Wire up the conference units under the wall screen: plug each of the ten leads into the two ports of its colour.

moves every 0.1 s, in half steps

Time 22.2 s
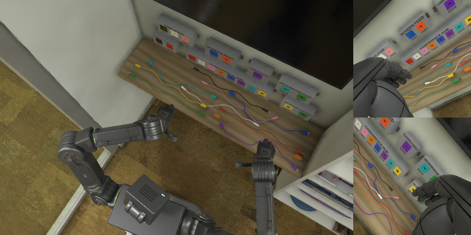C570 R560804322501600500534500594080t513490603i518589604m503590605r489590602l476588586e550782228 L476801356500600500466500406081t513510603i518411604m503410605r489410602l476412586e392767322

R496498498 L496498498
R496494498 L496496498
R496486498e500488500 L496488498e500488500
R497474500e500474500 L497474500e500474500
R499460498e500460500 L497460500e500460500
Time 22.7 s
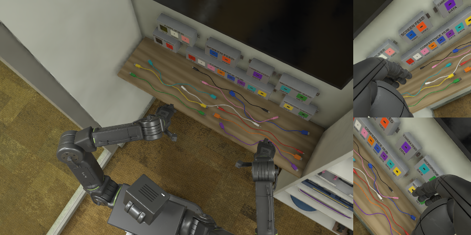C570 R560802322500600500534500594080t513490603i518589604m503590605r489590602l476588586e550781228 L476799356500600500466500406081t513510603i518411604m503410605r489410602l476412586e393765322

R498448497e501452502 L496448498e501452502
R496436498e500446503 L498438497e501448502
R496436498e498444504 L498436497e501446502
R496442498e498444501 L496442498e501448502
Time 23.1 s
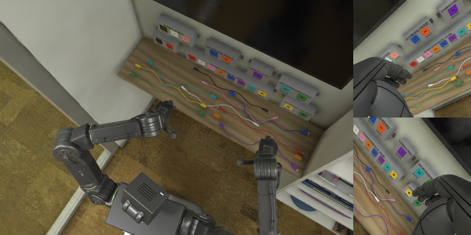C570 R560792322500600500534500594080t513490603i518589604m503590605r489590602l476588586e550772229 L476789356500600500466500406081t513510603i518411604m503410605r489410602l476412586e393757322

R497446500e500448500 L496446498e500448500
R497446500e500448500 L497448500e500448500
R496446498e501448502 L497446500e500448500
R496446498e500448500 L497446500e500448500
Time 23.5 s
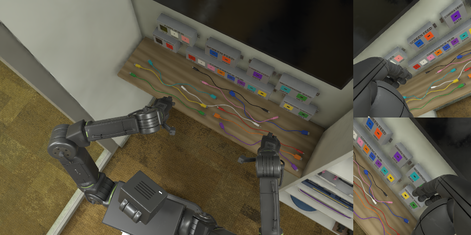C570 R560784322500600500534500594080t513490603i518589604m503590605r489590602l476588586e550762229 L476781356500600500466500406081t513510603i518411604m503410605r489410602l476412586e393748322

R496446498e500448500 L496446498e500448500
R496446498e500448500 L498446497e500448500
R496446498e500448500 L498448497e500448500
R496448498e500448500 L496450498e500448500
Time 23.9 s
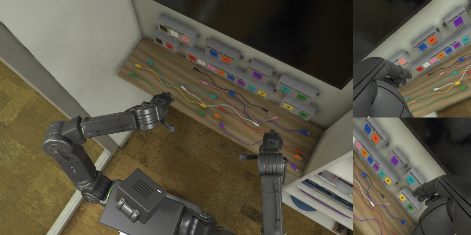C570 R560774322500600499534500594080t513490603i518589604m503590605r489590602l476588586e550753229 L476771356500600500466500406081t513510603i518411604m503410605r489410602l476412586e393739322

R499448498e500448500 L496450498e498448501
R499448498e500448500 L496446498e498448501
R496446498e500448500 L496446498e501448502
R496448498e500448500 L496448498e500448500
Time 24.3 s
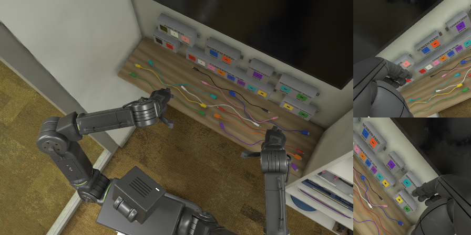C570 R560764322500600500534500594080t513490603i518589604m503590605r489590602l476588586e550744229 L476761356500600500466500406081t513510603i518411604m503410605r489410602l476412586e393729322

R496454498e502450499 L496456498e498448501
R496466498e503458498 L496466498e498456501
R496480498e503474498 Le498472501
hold
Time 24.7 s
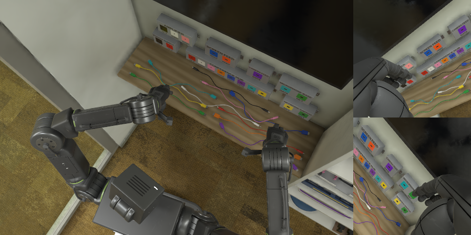C570 R560758322500600499534500594080t513490603i518589604m503590605r489590602l476588586e550737228 L476755356500600500466500406081t513510603i518411604m503410605r489410602l476412586e392722322

hold
hold
E504506
E520526
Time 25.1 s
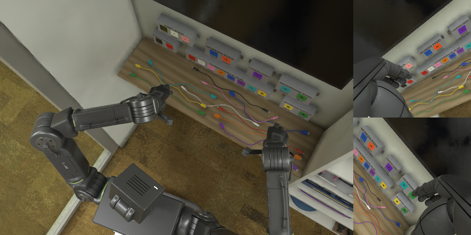C570 R560758322500600499534500594080t513490603i518589604m503590605r489590602l476588586e550737228 L476755356500600500466500406081t513510603i518411604m503410605r489410602l476412586e392721322

E541555
E560580
E565587
E553572
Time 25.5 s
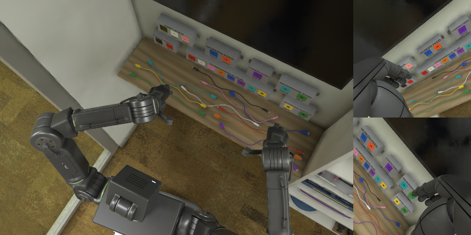C570 R560758322500600500534500594080t513490603i518589604m503590605r489590602l476588586e550737228 L476755356500600500466500406081t513510603i518411604m503410605r489410602l476412586e392721322

L497498499
hold
hold
hold
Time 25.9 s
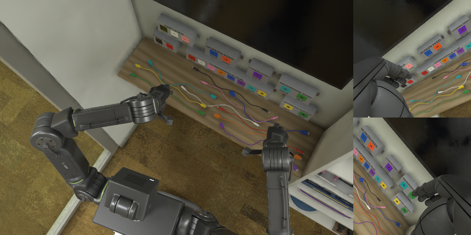C570 R560758322500600499534500594080t513490603i518589604m503590605r489590602l476588586e550737228 L476755356500600500466500406081t513510603i518411604m503410605r489410602l476412586e393721322

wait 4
L498504501501502502500
L500512504501506504500
L503524509503512508500e507510525
L508536516504516511500e512518538
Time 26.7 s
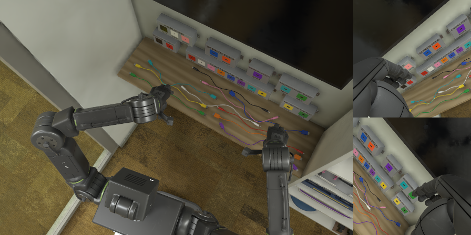C570 R560758322500600500534500594080t513490603i518589604m503590605r489590602l476588586e550737228 L476757357497600501463500407081t513510603i518411604m503410605r489410602l476412586e393722324

L512548521504522516500e519524551
L517560523505528519500e521530558
L520570527506536523500e525538568
L525580527508542523500e526548576
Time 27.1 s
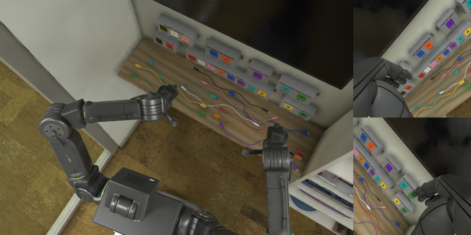C570 R560758322500600499534500594080t513490603i518589604m503590605r489590602l476588586e550737228 L479765361488599504451498413081t513510603i518411604m503410605r489410602l476412586e397727333

L529590526509546524500e528560581
L532600522510552522500e530572587
L535606519512556521500e529586590
L537610514513560517500e529602590
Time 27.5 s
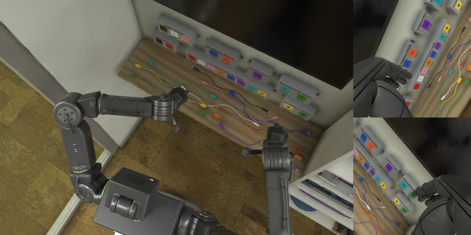C570 R560758322500600500534500594080t513490603i518589604m503590605r489590602l476588586e550737228 L484781366476596515429493430081t513510603i518411604m503410605r489410602l476412586e402738348

L540612509514564514500e527616586
L542612504514566510500e523632581
L544610497517566505500e521646573
L543608490519564499500e517658562
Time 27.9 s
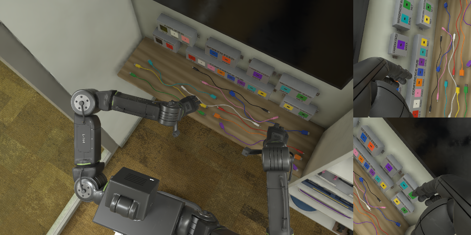C570 R560758322500600500534500594080t513490603i518589604m503590605r489590602l476588586e550737228 L492800368477592532408491461081t513510603i518411604m503410605r489410602l476412586e406760362

L540602487521560492500e509666548
L537594484523554487500e505680532
L529586485526548484500e495688515
L520578486529540481500e490690495
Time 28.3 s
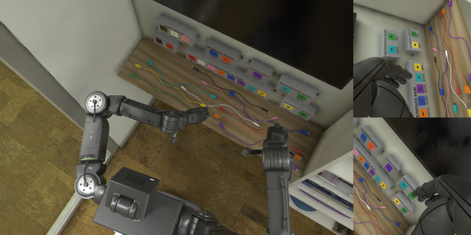C570 R560758322500600500534500594080t513490603i518589604m503590605r489590602l476588586e550737228 L501819366498586550400498499081t513510603i518411604m503410605r489410602l476412586e408790369

L509570490530530478500e482688475
L497562497533520479500e476680458
L481558505534510481500e469674439
L464554513536500487500e462666420
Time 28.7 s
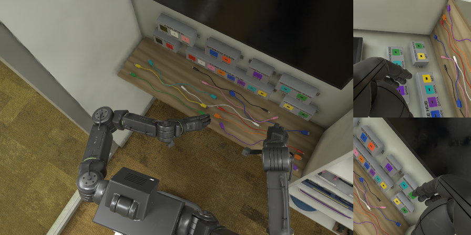C570 R560758322500600500534500594080t513490603i518589604m503590605r489590602l476588586e550737228 L503829366515576563401508514081t513510603i518411604m503410605r489410602l476412586e404821363

L449556519534490489500e458654405
L438558523531480493500e457640390
L431564526523470492500e462626380
L429572528511460490500e469612371
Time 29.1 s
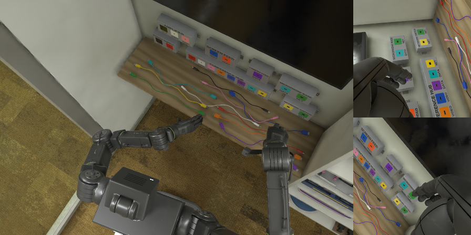C570 R560758322500600499534500594080t513490603i518589604m503590605r489590602l476588586e550737228 L493840371514561578401513507081t513510603i518411604m503410605r489410602l476412586e397846345

L424584526503452490500e477596363
L418592520497448492500e480580360
L409598512495448498500e480564360
L403598504494450502500e481550362
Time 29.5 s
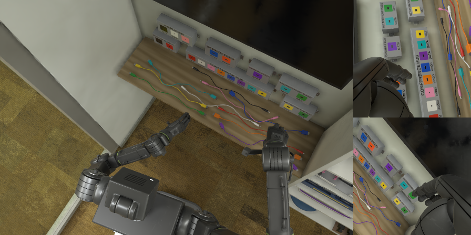C570 R560758322500600499534500594080t513490603i518589604m503590605r489590602l476588586e550737228 L479855375494561579404518479081t513510603i518411604m503410605r489410602l476412586e392861321

L400596494496454508500e483536368
L401592485498458511500e484524376
L402584478497462514500e484514387
L409574474497468516500e486506399
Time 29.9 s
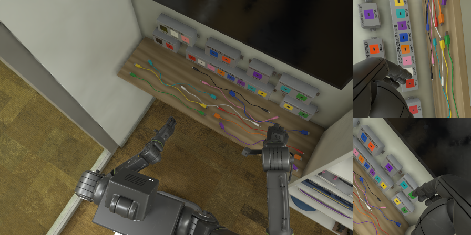C570 R560758322500600499534500594080t513490603i518589604m503590605r489590602l476588586e550737228 L463869374474561574411513457081t513510603i518411604m503410605r489410602l476412586e388866300

L417564471497472516500e488500411
L428554471497476516500e491496424
L439544473499482513500e494494438
L451532478498486511500e495496453
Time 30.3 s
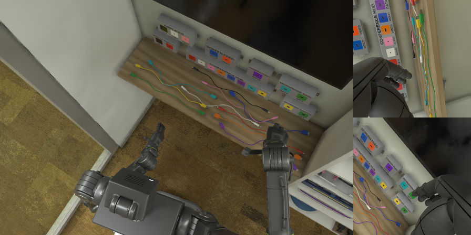C570 R560758322500600499534500594080t513490603i518589604m503590605r489590602l476588586e550736228 L447881369455559567418503442081t513510603i518411604m503410605r489410602l476412586e386866285

L466522483498490507500e496496467
L479512491500494504500e499498481
hold
hold
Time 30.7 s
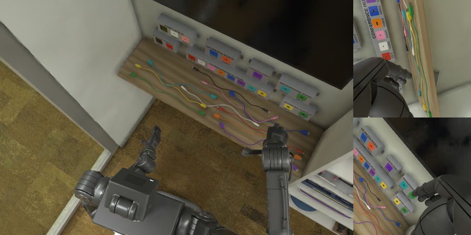C570 R560758322500600499534500594080t513490603i518589604m503590605r489590602l476588586e550737228 L442884367450557565421500439081t513510603i518411604m503410605r489410602l476412586e386865281

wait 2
Lm500503500
Li498500500m500520498r500513501l500504502
Li496500500m501543484r500537494l502524506
Li496500500m502547463r502553471l505549493
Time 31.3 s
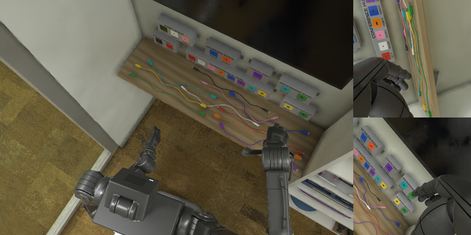C570 R560758322500600500534500594080t513490603i518589604m503590605r489590602l476588586e550737228 L442884367450557565421500439076t513510603i516411604m504433602r489426603l477420589e386865281

Li497500500m501530463r502540456l506550469
Lm501511477r502519464l504528462
Lm500502492l501506471
Lm500501495r500500497l500499489
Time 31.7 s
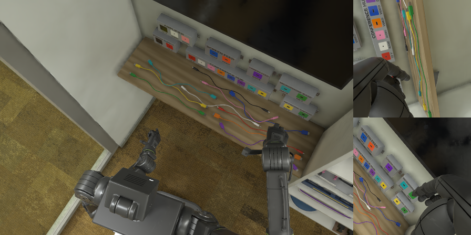C570 R560758322500600500534500594080t513490603i518589604m503590605r489590602l476588586e550737228 L442884367450557565421500439061t513511603i513411604m505463566r491467560l482467555e386865281

Lr500500496l500500496
R499502498
R505514502500498500500 Lr500500498l500500499
R517536505497494499500 Lr500500499
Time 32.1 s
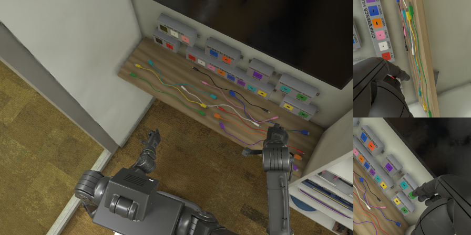C570 R560759322500600500534500594080t513490603i518589604m503590605r489590602l476588586e550737228 L442884367450557565421500439061t513511603i513411604m505464562r491467556l482467551e386865281

R529562510496490500500
R537590514494486500500e551546511
R542618516492482501500e563562515
R539646520492478501500e572580516
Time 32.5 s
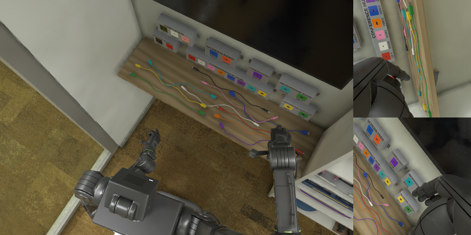C570 R566773324500600496527504596080t513490603i518589604m503590605r489590602l476588586e558744230 L442884367450557565421500439061t513511603i513411604m505464562r492467556l482467550e386865281

R528674519492470501500e575598519
R511698519492464501500e575618519
R495718515494460500500e572640520
R488730509495460493500e560654518
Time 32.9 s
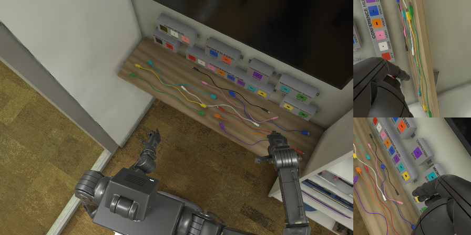C570 R571806327501600491507509599080t513490603i518589604m503590605r489590602l476588586e571763234 L442884367450557565421500439061t513511603i513411604m505464562r492467556l482467550e386865281

R490730502496462484500e545666513
R496724495495468474500
R493714492496472465500
R483704487499474462500
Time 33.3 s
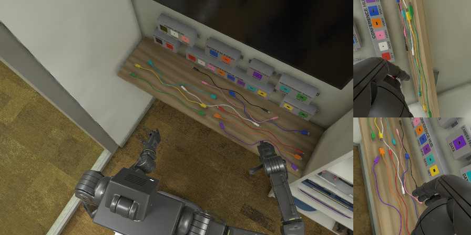C570 R571846327515598489488513598080t513490603i518589604m503590605r489590602l476588586e577793236 L442884367450557565421500439061t513511603i513411604m505464562r492467556l482467550e386865281

R463692486501474461500e468672495
R439676486504476460500e448670487
R419658487507478461500e425674483
R404634489511480462500e409658478
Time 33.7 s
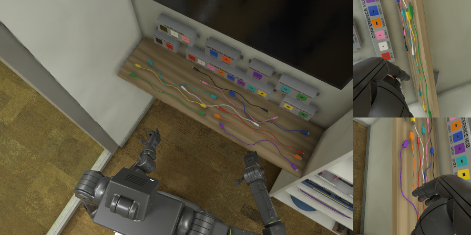C570 R563878326538593495476515596080t513490603i518589604m503590605r489590602l476588586e570823234 L442884367450557565421500439061t513511603i513411604m505464562r492467556l482467550e386865281

R390608491514482463500e394644473
R384580492517486464500e381626472
R380552493519490465500e372610471
R383526494520494467500e367592470
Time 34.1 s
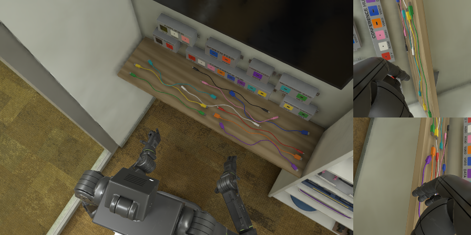C570 R545894325556582507470512595080t513490603i518589604m503590605r489590602l476588586e550846230 L442884367450557565421500439061t513511603i513411604m505464562r492467556l482467550e386865281

R390504496521498469500e368574472
R401488498519502472500e372558477
R412474498518504474500e377544479
R427466497516506475500e387532482
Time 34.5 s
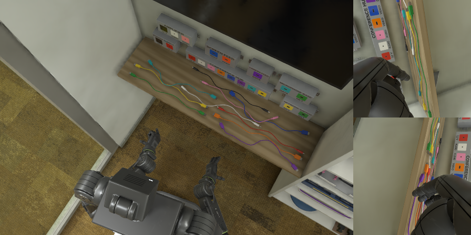C570 R527893325569570516472506596080t513490603i518589604m503590605r489590602l476588586e528858225 L442884367450557565421500439061t513511603i513411604m505464562r492467556l482467550e386865281

R439460497513508478500e399522486
R452460496512510481500e413514490
R463464497510508486500e429508492
R473472497508508488500e447504494
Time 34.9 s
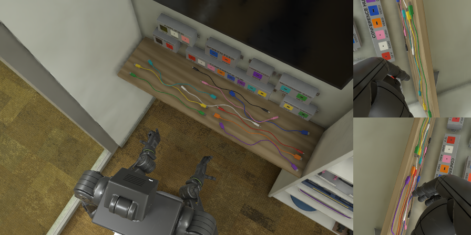C570 R518886324578561517478501597080t513490603i518589604m503590605r489590602l476588586e512861223 L442884367450557565421500439061t513511603i513411604m505464562r492467556l482467550e386865281

R482480498e464502496
R490488497502502495500
hold
hold
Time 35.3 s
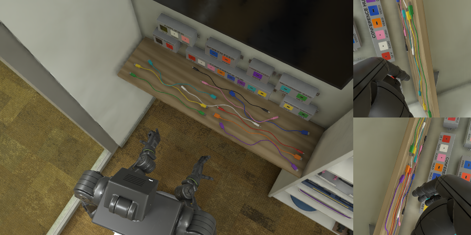C570 R516883324580557517480500598080t513490603i518589604m503590605r489590602l476588586e507861223 L442884367450557565421500439061t513511603i513411604m505464562r492467556l482467550e386865281

hold
hold
Ri499500500m500494500r500499500
Ri498500500m500472495r500483501l501493503
Ri496500500m501453477r501456489l503469505
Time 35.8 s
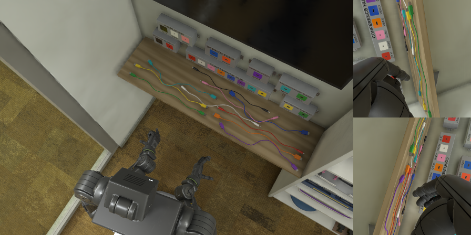C570 R516883324580557517479500598078t513490603i516589604m503571603r490579603l477583588e507861223 L442884367450557565421500439061t513511603i513411604m505464562r492467556l482467550e386865281

Ri496500500m502457464r502447464l506449488
Rm502476467r502464455l505454464
Rm502493481r501487468l505478461
Rm500498493l501497476
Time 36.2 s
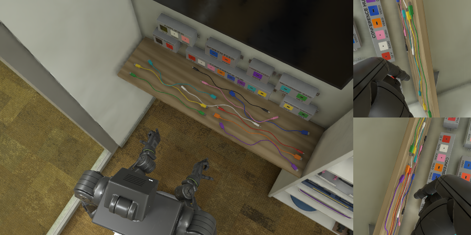C570 R516883324580557517479500598060t513489603i513588604m505537566r491533559l482532555e507861223 L442884367450557565421500439061t513511603i513411604m505464562r492467556l482467550e386865281

Rm500500495r500500498l500500494
Rr500500498l500500498
B507500499
Rr500500498 B518500498
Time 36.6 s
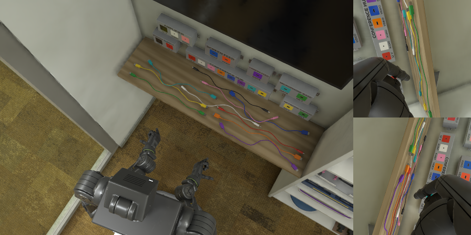C570 R516883324580557517479500598060t513489603i513588604m505537563r491533557l482533551e507861224 L442883367450557565421500439061t513511603i513411604m505464562r492467556l482467550e386865282

Rl500500499 B531500498
B542499497
Rr500501499 B551499496
B556499495
